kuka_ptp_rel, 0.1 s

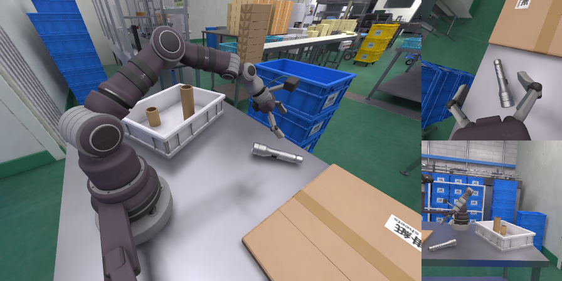R joints -24 56 -38 70 1 29 -113, 434 -64 944, 52 -44 -73, -79 -58 -21, 92. Camera 47 -268 1197, 42 65 -64, 84 -54 0

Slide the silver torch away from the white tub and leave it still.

PTP_REL {A1 -0.29, A2 -0.57, A3 -0.23, A4 -0.14, A5 0.00, A6 0.72, A7 -0.21}
